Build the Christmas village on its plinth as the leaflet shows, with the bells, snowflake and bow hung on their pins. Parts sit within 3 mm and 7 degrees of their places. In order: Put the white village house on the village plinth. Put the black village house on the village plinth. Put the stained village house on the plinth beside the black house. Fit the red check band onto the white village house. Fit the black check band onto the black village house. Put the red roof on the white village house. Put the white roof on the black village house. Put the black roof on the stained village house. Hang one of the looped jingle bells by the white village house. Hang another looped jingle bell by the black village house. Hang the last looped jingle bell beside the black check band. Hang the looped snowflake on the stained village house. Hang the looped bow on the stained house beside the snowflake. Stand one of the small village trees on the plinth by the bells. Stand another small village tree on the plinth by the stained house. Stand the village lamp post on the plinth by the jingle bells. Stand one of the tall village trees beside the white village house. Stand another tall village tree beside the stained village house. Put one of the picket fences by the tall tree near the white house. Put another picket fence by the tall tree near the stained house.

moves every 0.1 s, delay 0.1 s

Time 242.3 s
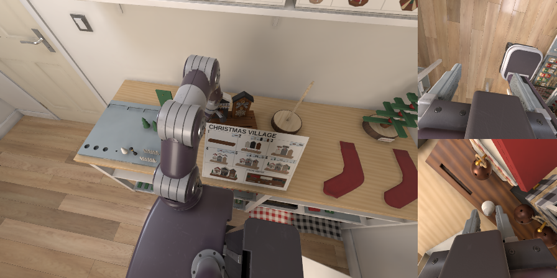C559 R496688388483598510553500585032e495574344 L393659136500600501517499599094e428548162 E420559

R487476497499506500500
R476472497500510500500
R467467496500513499505
R462463495499516499500
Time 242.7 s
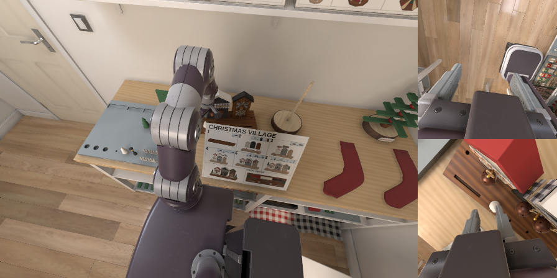C559 R489677387485598511562500578032e491565340 L393659136500600501517499599094e428548162 E420559

R460462495499517500500
R460462495499517501500
R458464494499517501500
R455469491499517500500
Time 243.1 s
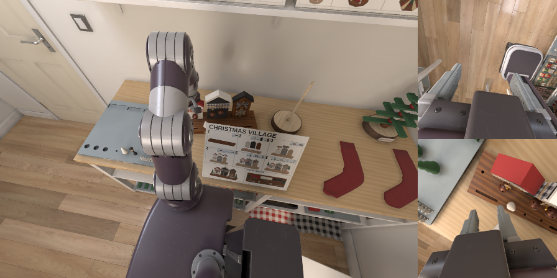C559 R473661385489598514579500561037e481553332 L393659136500600501517499599094e428548162 E420559

R452476489499517500500
R450487485499516501500
R449498482499516501500
R450509480500514501500
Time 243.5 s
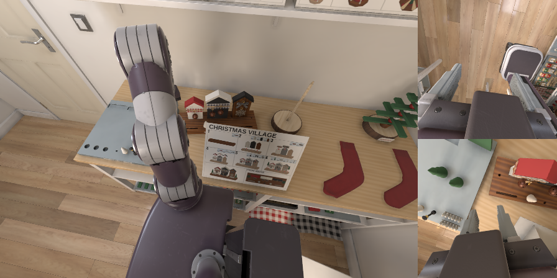C559 R453653380494599516592499540037e470547324 L393659136500600501517499599094e428548162 E420559

R452517479500513501500
R454522478500512502500
R454524478501511502500
R455525477501511501500
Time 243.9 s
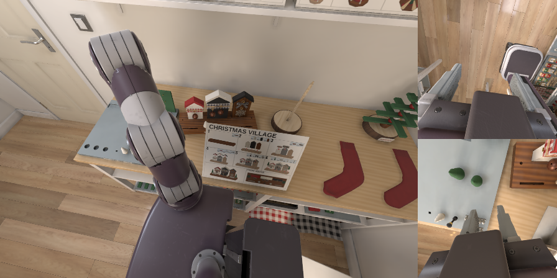C559 R433660371497598517598499522037e459549322 L393659136500600501517499599094e428548162 E420559

R455525477500511501500
R455525477500511501500
R455526477501510501500
R456526477501510502500
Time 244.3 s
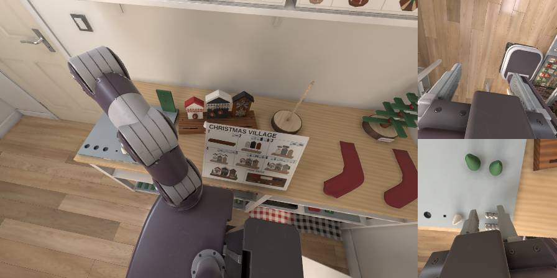C559 R415671362500598519600499506037e446556321 L393659136500600501517499599094e428548162 E420559

R456525477500511502500
R457524478500511501500
R460523480501510501500
R468519483501508501500
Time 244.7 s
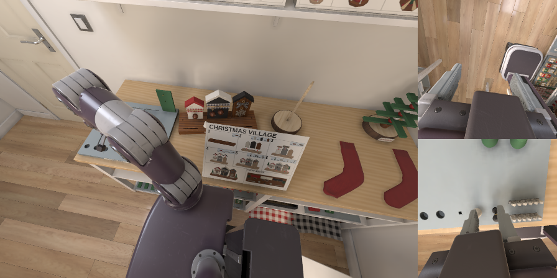C559 R397681353503598520600499491037e432567318 L393660136500600501517499599094e428548162 E420559

R476513487500506501500
R488507493
R496502498
hold
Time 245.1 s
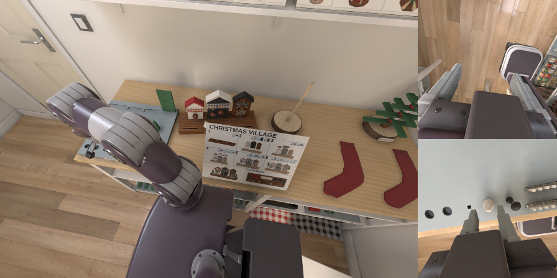C559 R389686348504598520599499483037e425574315 L393660136500600501517499599094e429548162 E420559

hold
R501500500
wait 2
R502500501
hold
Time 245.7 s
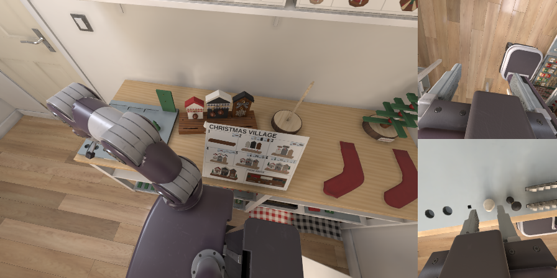C559 R389686348504598520599500484037e424574315 L393660136500600501517499599094e429548162 E420559

hold
hold
R501505499
R502511499
R502513500
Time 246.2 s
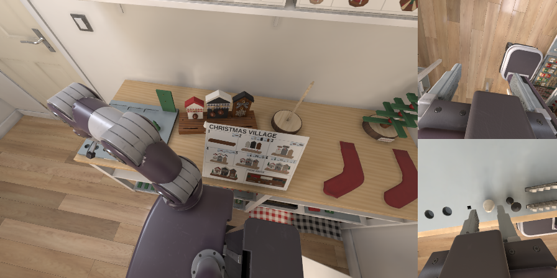C559 R389687348504598520599500484037e424575315 L393660136500600501517499599094e428548162 E420559

R502511500
R501511500
R501511500
R501511500
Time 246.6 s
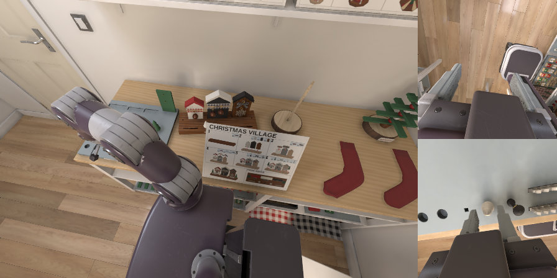C559 R389692348504598520599500484037e423579316 L393660136500600501517499599094e429548162 E420559

R501511500
R501510500
R500509500
hold
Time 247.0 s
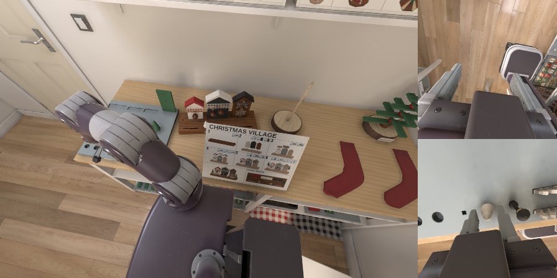C559 R389697348504598520599499484037e422583317 L393660136500600501517499599094e429548162 E420559

R500501500500499500500
hold
R501499500500500500482
hold
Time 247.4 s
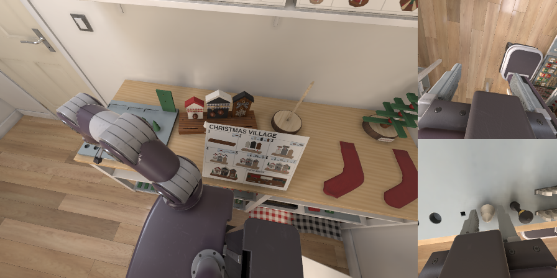C559 R389699348504598520599499484037e421584317 L393660136500600501517499599094e429548162 E420559

hold
hold
hold
R501499500500500500496
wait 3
R501490501
R502480501
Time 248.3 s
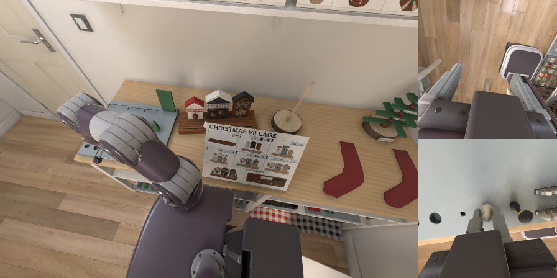C559 R389698348504598520599499484022e421584317 L393660136500600501517499599094e429548162 E420559

R507470500499499500500
R513463499497498500500
R519455500496498500500
R525451502496498500500
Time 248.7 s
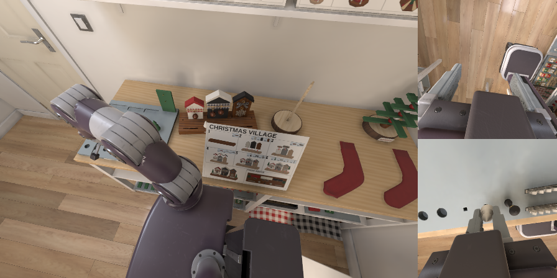C559 R391687348503598519599500486022e426574316 L393660136500600501517499599094e429548162 E420559

R532453504496497500500
R539458507497497500500
R545467511497497499500
R550476515498498499500
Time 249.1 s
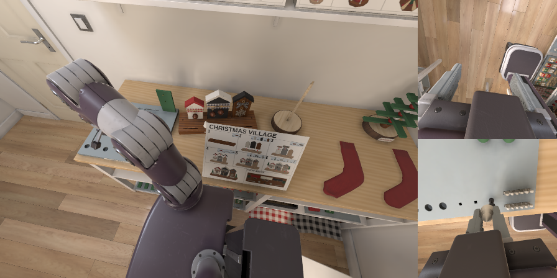C559 R403668350501599515599501490022e439558314 L393660136500600501517499599094e428548162 E420559

R554486518499498499500
R556493520
R556497520499499499500
R556499521500498499500
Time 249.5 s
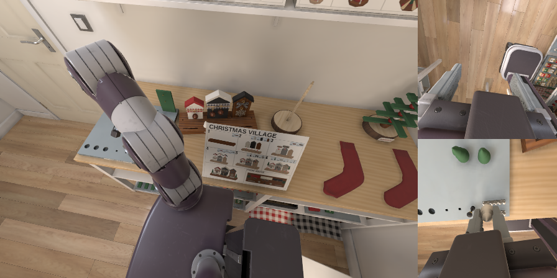C559 R424661357500599512600501493022e452550316 L393660136500600501517499599094e428548162 E420559

R556500521
R556499521500499498500
R556499521500499498500
R556499521500498499500
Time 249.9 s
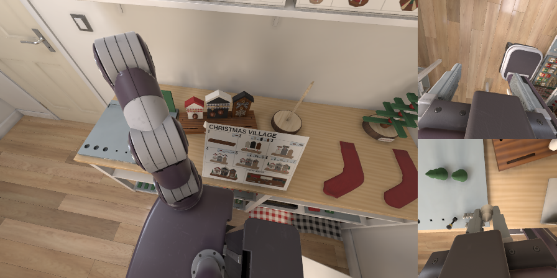C559 R446661366500599512600501495022e464548320 L393659136500600501517499599094e428548162 E420559

R556500521501498499500
R556500521
R556499521500499498500
R556499521500498498500
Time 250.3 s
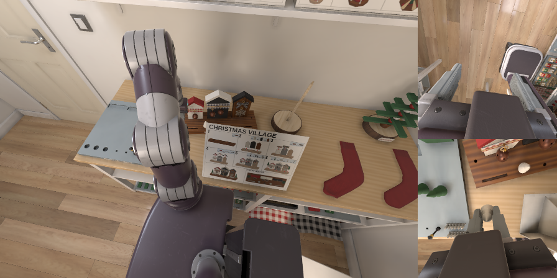C559 R468661374499599512600501498022e474549324 L393659136500600501517499599094e428548162 E420559

R556500520500498499500
R556500520
R556501520501499499500
R555504519501498499500
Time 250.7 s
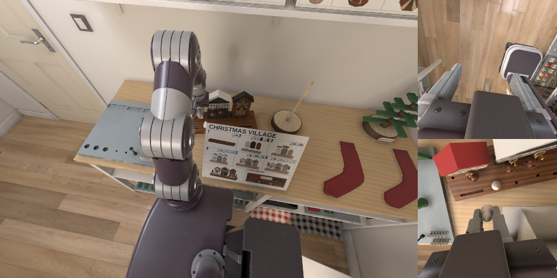C559 R491661383499599511600501500022e485552330 L393659136500600501517499599094e428548162 E420559

R554510517501498499500
R553518514502499499500
R549528510504499499500
R544536506504499499500
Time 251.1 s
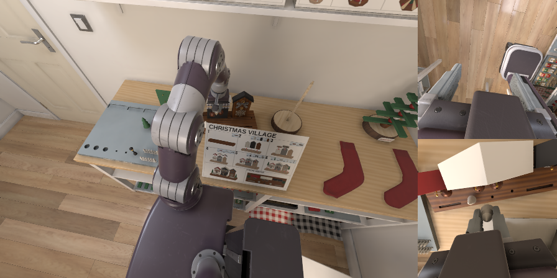C559 R512665390498599513600501503022e497559336 L393659136500600501517499599094e428548162 E420559

R536542502505499499500
R529544498505499499500
R519539495504500499500
R511529495503500499500
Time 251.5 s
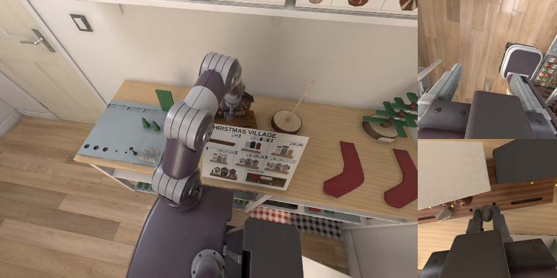C559 R527681392498598518600501505022e508572340 L393659136500600501517499599094e428548162 E420559

R504516496
hold
hold
R500500499
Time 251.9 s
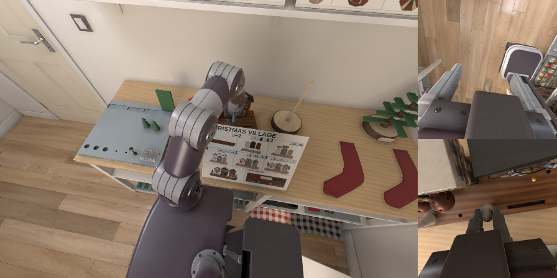C559 R530689390499598521600500505022e511577341 L393659136500600501517499599094e428548162 E420559

hold
R499502499
R499503499501500500500
R499504498502500500500
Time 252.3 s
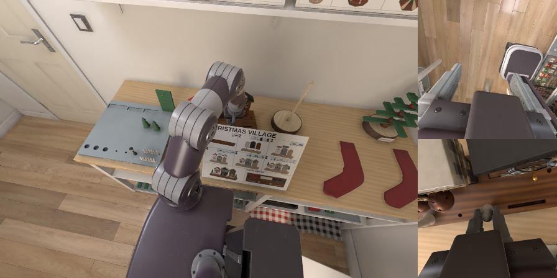C559 R530690390499598521600500505022e511577341 L393659136500600501517499599094e428548162 E420559

R499503498503500500500
R499504499
R500504499
R500505500
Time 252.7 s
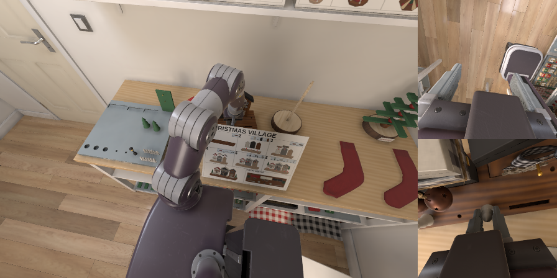C559 R530692390499597524600500505022e511579341 L393659136500600501517499599094e428548162 E420559

R500505500
R500505500
R500504499
R499504499
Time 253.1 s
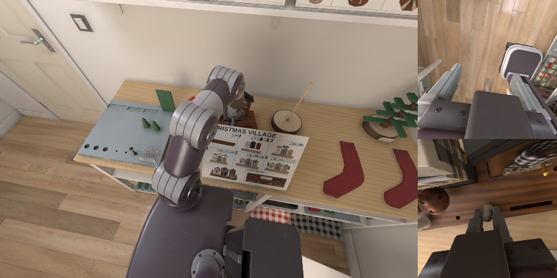C559 R530695390499597524600500505022e512581341 L393659136500600501517499599094e428548162 E420559

R499504500
R499504500
R500500500
hold
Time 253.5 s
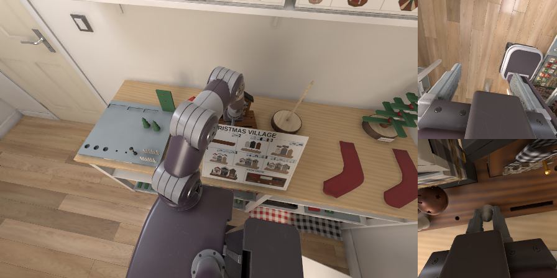C559 R530695390499597524600500505022e512582342 L393660136500600501517499599094e428548162 E420559

hold
hold
hold
hold
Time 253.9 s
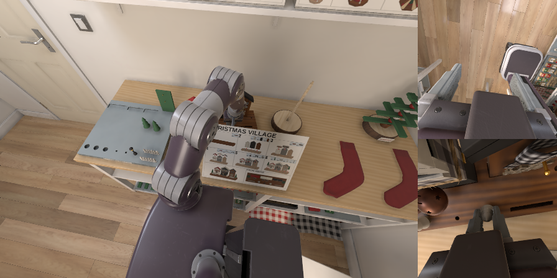C559 R530695390499597524600500505022e512581342 L393659136500600501517499599094e428548162 E420559

R499500500500500500510
hold
hold
R500499499
hold
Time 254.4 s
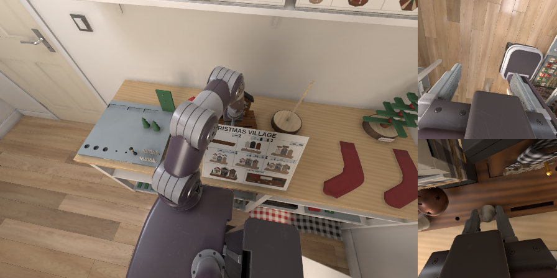C559 R530695390499597524600500505032e512581342 L393659136500600501517499599094e428548162 E420559

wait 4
R499499499
R498498499
hold
hold
hold
R501491499
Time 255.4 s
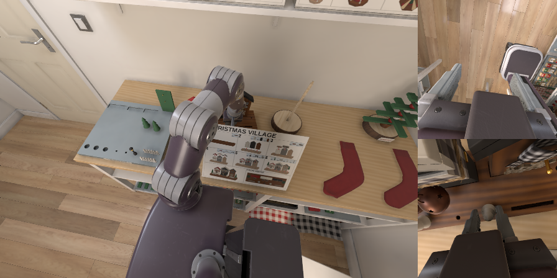C559 R530695390499597524600500505032e511581341 L393659136500600501517499599094e428548162 E420559

R501482498
R501476498
R502475498
R503474502500501500500
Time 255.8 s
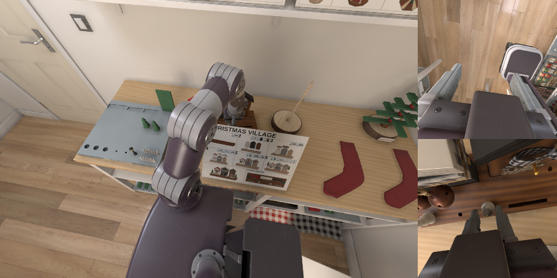C559 R530689389499597524600500505032e511576339 L393659136500600501517499599094e428548162 E420559

R502473505499502500500
R494473507499507500500
R483474505499512500503
R471474502499516500500
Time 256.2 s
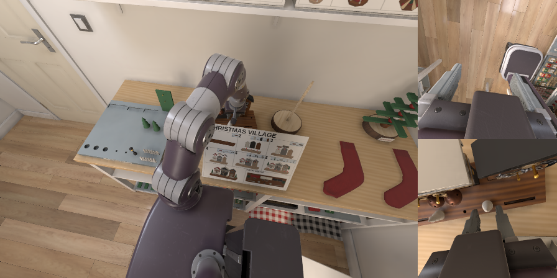C559 R530678391500597523600500500032e508569337 L393659136500600501517499599094e427548162 E420559

R463474499498517500500
R457477496498518501500
R452483492499519501500
R449491488499519501500
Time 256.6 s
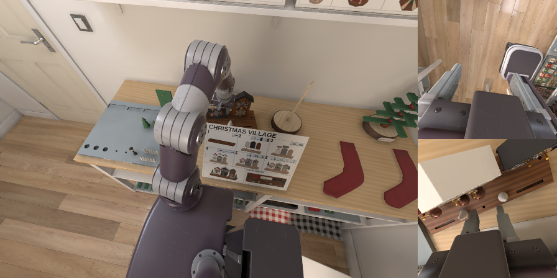C559 R516668391506598521597500476035e498559335 L393659136500600501517499599094e428548162 E420559

R447497485498517501500
R446502482498516502500
R446504481498516502500
R447505481498516502500
